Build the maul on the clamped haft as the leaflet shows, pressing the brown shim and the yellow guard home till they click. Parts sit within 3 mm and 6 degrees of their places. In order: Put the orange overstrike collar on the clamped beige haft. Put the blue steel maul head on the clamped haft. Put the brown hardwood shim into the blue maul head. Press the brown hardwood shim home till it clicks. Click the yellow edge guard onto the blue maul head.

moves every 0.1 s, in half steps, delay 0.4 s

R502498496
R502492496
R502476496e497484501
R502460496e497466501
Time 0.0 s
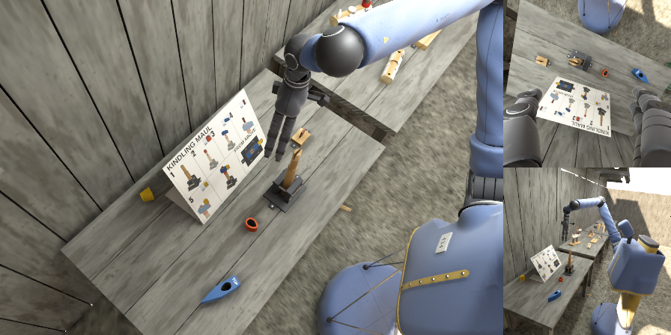C562 R535703390500600501464501407152t500408677i515590678m485590678e641612427

R502452496e496458503
R502456496e496460503
R501464498e494466506
R501480498e494482506
hold
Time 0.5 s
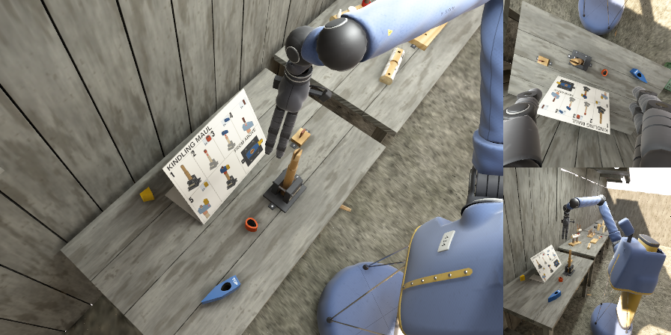C562 R535698389500600500464500407152t500408677i515590678m485590678e642608427

hold
hold
hold
hold
B502504497
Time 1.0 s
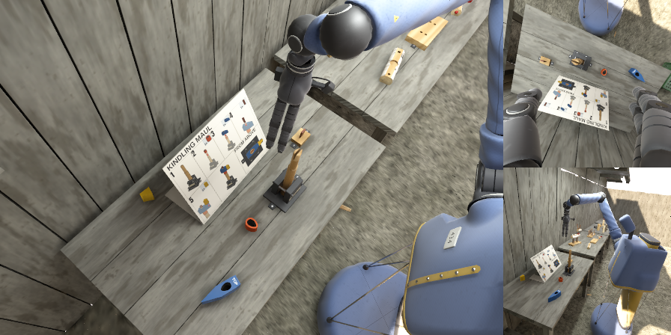C562 R535692390500600500464500407152t500408677i515590678m485590678e641601428

B507512489
B514522480
B520531472
B525539465
B529545458
B532550453
